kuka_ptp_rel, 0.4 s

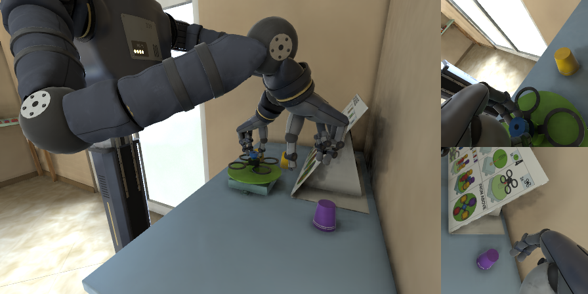R joints 44 22 -38 87 52 -73 -14, 601 -87 183, 0 1 -100, 64 77 1, 60, tips 15 10 124, 24 84 125, 6 84 125, -10 40 66, -21 39 59. L joints 75 19 -105 82 103 -98 -141, 420 114 109, 0 0 -100, 91 -42 0, 21, tips 21 -28 124, 24 -65 125, 5 -64 124, -10 -43 56, -22 -42 51. Torso joints 803. Base. Camera 634 -495 336, -46 83 -30, 88 47 -4

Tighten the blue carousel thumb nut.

R: PTP_REL {A1 -0.13, A2 0.20, A3 0.12, A4 0.19, A5 0.14, A6 0.02, A7 -0.07}
R: GRIP(60.0)
L: PTP_REL {A1 0.29, A2 -0.91, A3 -0.53, A4 0.41, A5 -1.14, A6 -0.90, A7 -2.00}
L: GRIP(6.2)
L: SET_thumb({thumb_x -1.2, thumb_y -2.8, thumb_z -0.4})
L: SET_index({index_x -0.2, index_y -1.0, index_z 0.0})
L: SET_middle({middle_x 0.3, middle_y 2.5, middle_z 0.1})
